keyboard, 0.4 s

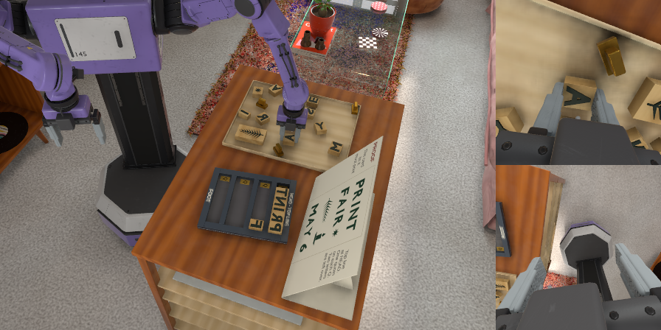R -401 816 707, 0 100 0, -100 0 -8, 94. L 154 1126 989, 0 100 0, -98 0 19, 39. Base. Camera 1156, 1 79 61, 100 -1 0

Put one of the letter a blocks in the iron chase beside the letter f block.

L> a2 r41 s6 q4 x10
